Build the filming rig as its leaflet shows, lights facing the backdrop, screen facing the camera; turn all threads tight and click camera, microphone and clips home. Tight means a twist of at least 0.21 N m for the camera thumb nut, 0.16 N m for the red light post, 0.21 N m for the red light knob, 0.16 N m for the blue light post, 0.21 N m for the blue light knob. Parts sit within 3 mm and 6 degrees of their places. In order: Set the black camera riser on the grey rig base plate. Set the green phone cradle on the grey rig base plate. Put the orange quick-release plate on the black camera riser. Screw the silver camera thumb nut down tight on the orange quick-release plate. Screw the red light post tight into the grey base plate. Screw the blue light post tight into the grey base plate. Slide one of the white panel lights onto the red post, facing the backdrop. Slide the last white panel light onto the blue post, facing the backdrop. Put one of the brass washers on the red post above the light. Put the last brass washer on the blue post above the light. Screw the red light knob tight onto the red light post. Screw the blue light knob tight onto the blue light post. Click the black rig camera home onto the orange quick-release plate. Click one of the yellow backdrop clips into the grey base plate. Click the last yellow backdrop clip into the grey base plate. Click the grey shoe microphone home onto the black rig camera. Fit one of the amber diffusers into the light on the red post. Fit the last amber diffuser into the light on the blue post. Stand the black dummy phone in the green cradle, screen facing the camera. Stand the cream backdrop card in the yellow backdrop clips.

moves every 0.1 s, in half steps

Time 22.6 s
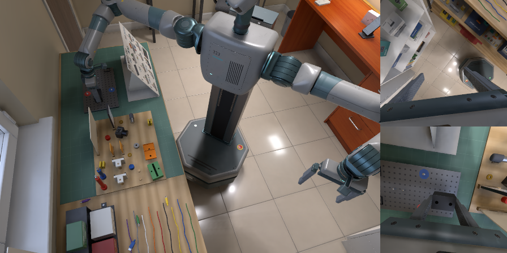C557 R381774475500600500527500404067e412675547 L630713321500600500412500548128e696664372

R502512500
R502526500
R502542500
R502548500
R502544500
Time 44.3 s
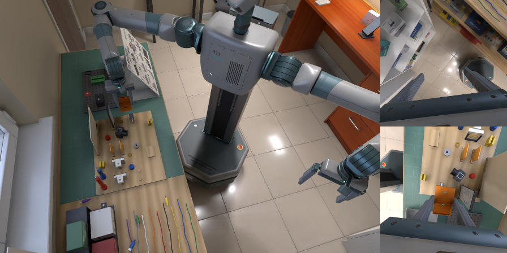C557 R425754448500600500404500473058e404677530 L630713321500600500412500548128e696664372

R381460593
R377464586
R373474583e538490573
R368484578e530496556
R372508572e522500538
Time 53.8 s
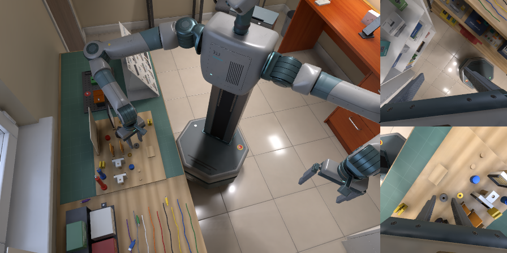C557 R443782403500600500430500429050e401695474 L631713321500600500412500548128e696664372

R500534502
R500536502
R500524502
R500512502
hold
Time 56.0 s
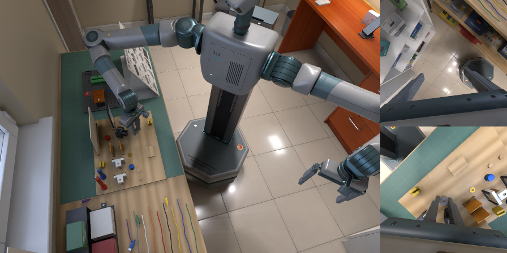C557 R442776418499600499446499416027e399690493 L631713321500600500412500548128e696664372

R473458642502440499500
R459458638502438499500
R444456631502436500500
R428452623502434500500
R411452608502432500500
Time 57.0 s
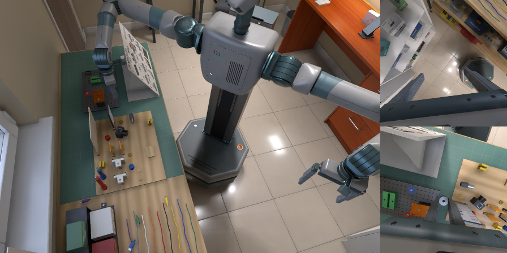C557 R407758466501600500541499409027e413674549 L630713321500600500412500548128e696664372

R362508527501444502500e498504500
R376532520501452502500e488504483
R407550513500464502500e488506474
R442558509500476502500e489506477
R472546506e492506482
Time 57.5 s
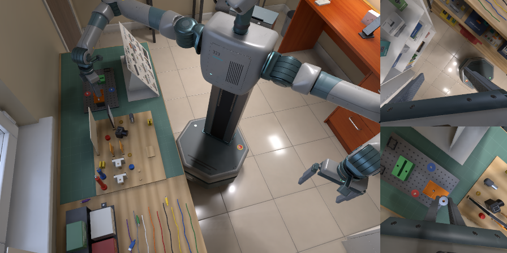C557 R383765470501600500568499426027e412675547 L630713321500600500412500548128e696664372

R491528502e495504488
R500510500500498502500e497502495
Re499502498
hold
hold
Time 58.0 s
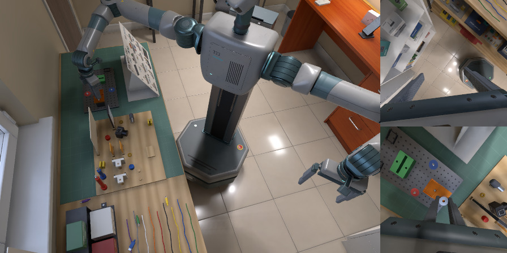C557 R382768470500600500570500428027e411675546 L630713321500600500412500548128e696664372

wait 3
R502498500
hold
hold
R502508500
R501518502
R501522502
R501520502
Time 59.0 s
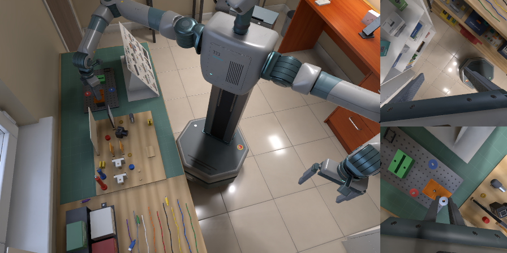C557 R382770470500600500570500428027e411676545 L630713321500600500412500548128e696664372

R501518502
R502518500
R502512500
hold
R502502500
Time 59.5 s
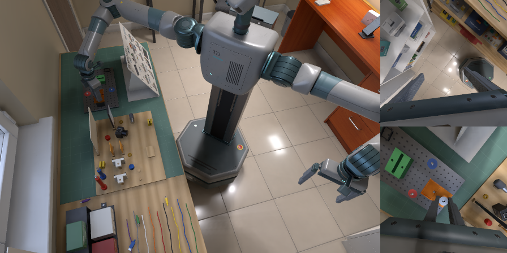C557 R382774470500600500569500428027e411676544 L630713321500600500412500548128e696664372

hold
hold
R502502500500546500500
R502502500500594500500
R502502500500630500500
R502502500500640500500
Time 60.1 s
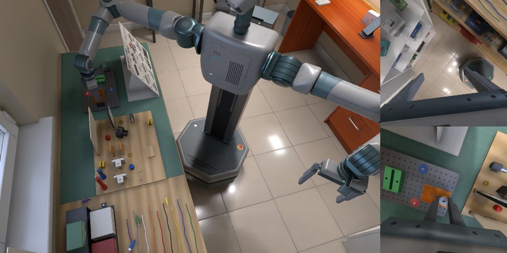C557 R382774470500600500534500406027e411676544 L630713321500600500412500548128e696664372

R502502500500644500500
R502502500500644500500
R502502500500644500500
R502502500500644500500
R502502500500644500500
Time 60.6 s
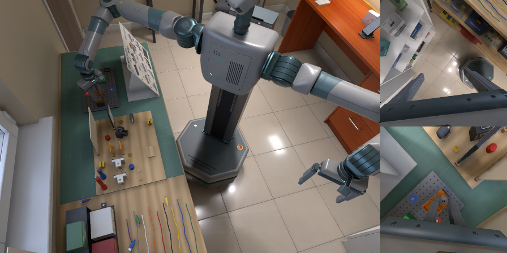C557 R382774470500600500435500424027e410676544 L630713321500600500412500548128e696664372

R502502500500644500500
R502502500500644500500
R502502500500644500500
R502500500500644500500
R502500500500644500500e500508500 Le499498498
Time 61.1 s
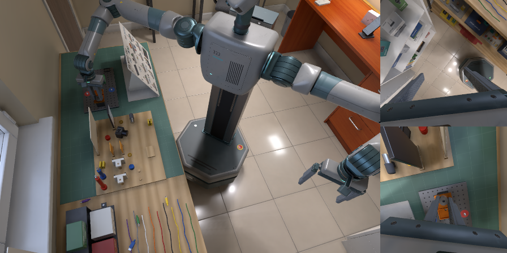C557 R382774470500600500402500519027e410675544 L630713321500600500412500548128e696664372

R502500500500644500500
R502500500498646500500
R502500500498644500500
R502500500498644500500
R504500501498644500500
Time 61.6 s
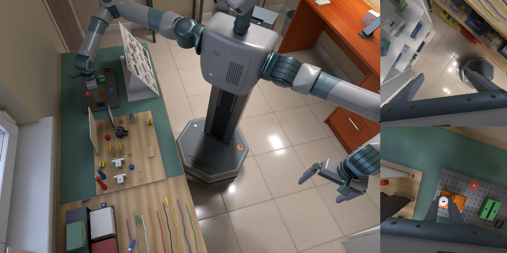C557 R382774470500600500469500595027e411676544 L630713321500600500412500548128e696664372

R504500501498644500500
R504500501498644500500
R504500501498642500500
R502500500498642500500
R502500500498642500500
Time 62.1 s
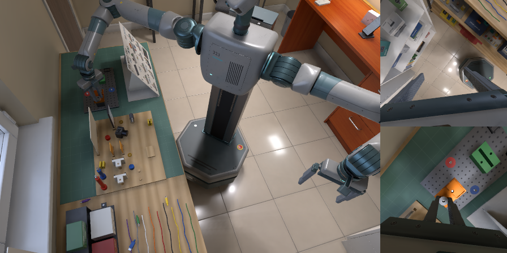C557 R382774470500600500559500580027e411676544 L630713321500600500412500548128e696664372

R502500500500644500500
R502500500500636500500
R502500500500596500500
R502500500500550500500
hold
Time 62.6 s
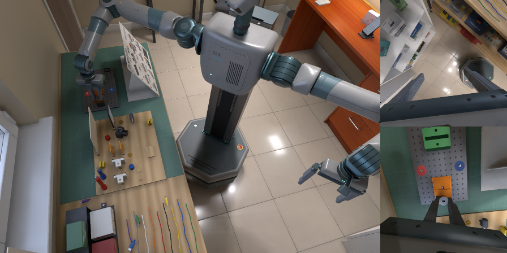C557 R382774470500600500600500500027e410676544 L630713321500600500412500548128e696664372

hold
hold
hold
R502500500500454500512
R502500500500406500500
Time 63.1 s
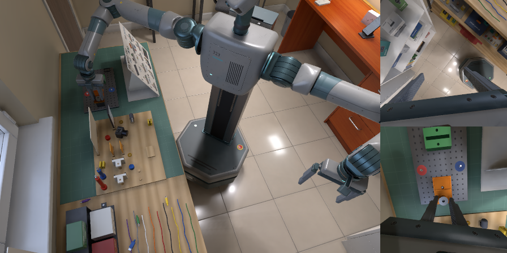C557 R382774470500600500599500511039e410676544 L630713321500600500412500548128e696664372

R502500500498370500500
R502498500498358500500
R501498502498356500500
R500498502500356502500
R501498502500358502500
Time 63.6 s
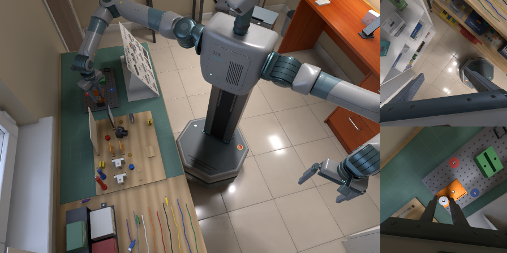C557 R382774470500600500541500591039e410675544 L630713321500600500412500548128e696664372

R500498500500358500500
R500498500500356500500
R501500502500356500500
R501498502500356500500
R501498502500356500500
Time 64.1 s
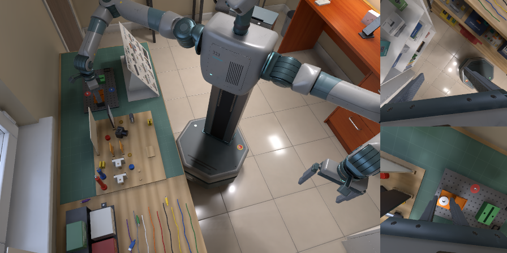C557 R382774470500600500441500580039e410675544 L630713321500600500412500548128e696664372

R502498500500356500500
R502498500500356500500
R500498500500358500500
R500498502500358500500
R501500502500358500500
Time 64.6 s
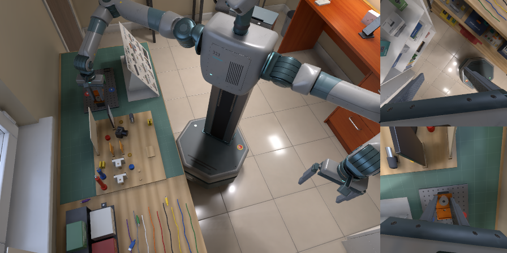C557 R382774470500600500401500488039e410675544 L630713321500600500412500548128e696664372

R501498502498356500500e500506502 Le500498498
R502498500500356500500
R500498500500356500500
R501498502500356500500
R501498502500356498500
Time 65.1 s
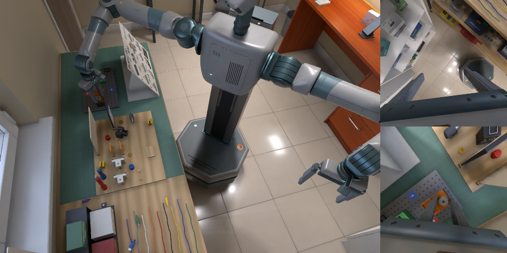C557 R382774470500600500463500407039e410675544 L630713321500600500412500548128e696664372

R501498502500356500500
R502498500500356500500
R502500500500356500500
R500498500500358500500
R500498502500358500500
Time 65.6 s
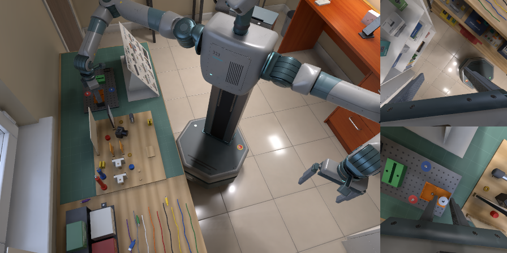C557 R382774470500600500555500416039e410675544 L630713321500600500412500548128e696664372

R501498502500390500500
R501498502500436500500
hold
hold
hold
hold
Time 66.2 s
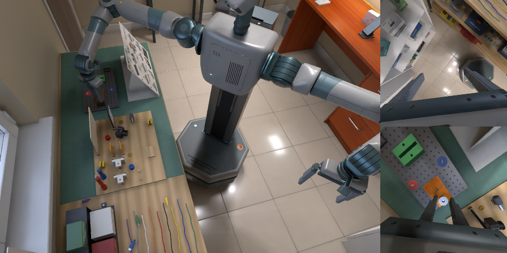C557 R382774470500600500588500452039e410675544 L630713321500600500412500548128e696664372

R500498500500548500484
R500498500500594500500
R501500502500630500500
R501500502500640500500
R501500502500644500500
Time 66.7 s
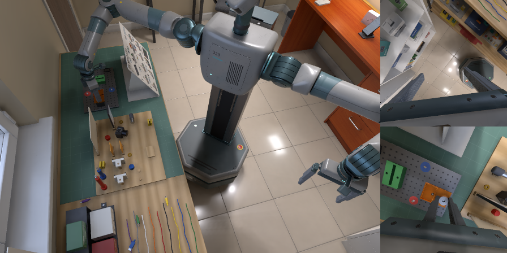C557 R382774470500600500551500414029e410675544 L630713321500600500412500548128e696664372

R502500500500644500500
R502500500500644500500e500508500 Le499498496
R502500500500642500500
R502500500500644500500
R502500500500648500500
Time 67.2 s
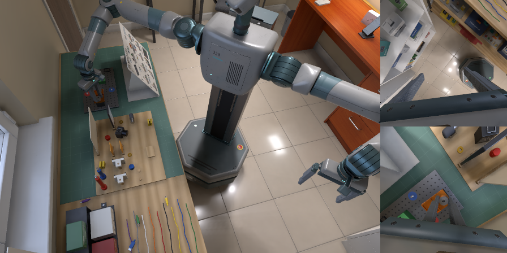C557 R382774470500600500442500419029e410675544 L630713321500600500412500548128e696664372

R502500500500646500500
R502500500500644500500
R502500500500644500500
R502500500500644500500
R502500500500644500500
